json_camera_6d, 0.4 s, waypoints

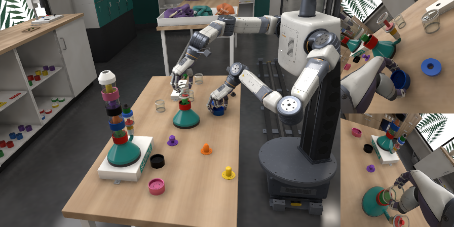R 63 -120 1353, 10 87 49, -90 28 -32, 43, tips 15 17 124, 24 75 125, 7 75 125, -10 43 56, -22 42 51. L 245 -24 1477, 10 87 49, 98 -16 9, 52, tips 15 -13 125, 24 -80 125, 6 -80 125, -10 -42 56, -22 -41 51. Camera 756, -10 -86 -49
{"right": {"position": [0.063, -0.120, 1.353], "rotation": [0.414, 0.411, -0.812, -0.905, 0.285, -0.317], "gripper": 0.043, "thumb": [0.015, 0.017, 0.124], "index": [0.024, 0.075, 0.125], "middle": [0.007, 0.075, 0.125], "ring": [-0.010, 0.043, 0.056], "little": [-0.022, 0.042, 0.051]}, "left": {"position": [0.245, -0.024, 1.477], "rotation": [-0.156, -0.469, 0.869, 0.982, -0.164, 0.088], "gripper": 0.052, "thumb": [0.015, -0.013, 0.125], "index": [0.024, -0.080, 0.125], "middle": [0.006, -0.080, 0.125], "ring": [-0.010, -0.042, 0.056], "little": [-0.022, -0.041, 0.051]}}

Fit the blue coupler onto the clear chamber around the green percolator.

{"right": {"position": [0.062, -0.117, 1.355], "rotation": [0.413, 0.412, -0.812, -0.905, 0.283, -0.317], "gripper": 0.028, "thumb": [0.016, 0.029, 0.122], "index": [0.024, 0.069, 0.124], "middle": [0.006, 0.069, 0.124], "ring": [-0.010, 0.043, 0.056], "little": [-0.021, 0.041, 0.052]}, "left": {"position": [0.245, -0.023, 1.477], "rotation": [-0.157, -0.470, 0.869, 0.983, -0.164, 0.089], "gripper": 0.037, "thumb": [0.015, -0.026, 0.124], "index": [0.024, -0.074, 0.125], "middle": [0.006, -0.074, 0.124], "ring": [-0.010, -0.042, 0.056], "little": [-0.021, -0.042, 0.051]}}
